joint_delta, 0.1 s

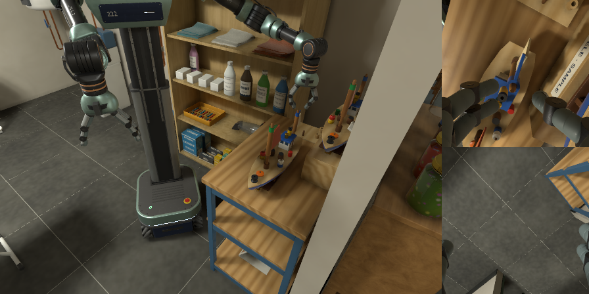R joints 46 -18 64 -13 -110 -82, 614 -87 350, 0 0 -100, 0 100 0, 126, tips 0 -75 146, 12 74 147, -12 74 147. L joints 5 60 68 62 -84 -137, 404 635 254, 1 -4 -100, 46 89 -3, 34, tips 0 26 145, 12 -25 147, -12 -25 146. Torso joints 927. Base. Camera 1268 88 785, -77 18 -62, 23 97 0

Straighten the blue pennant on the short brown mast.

R500500501500500500500i500500500m500500500 L502497498497500509500t500499500i500500500m500500500 B500500500
